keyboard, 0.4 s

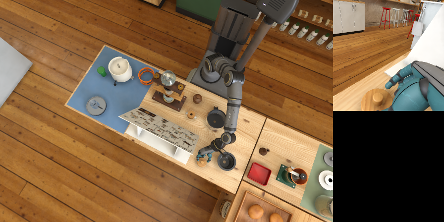R 174 1306 78, -8 81 -58, -99 0 13, 29, tips 13 9 105, 13 65 105, 5 36 63. Base. Camera 1346, -3 96 28, 100 3 0

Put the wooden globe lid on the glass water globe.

> f2 s1 x13 thumb 0 1 0 index 0 -1 0 middle 0 0 -1
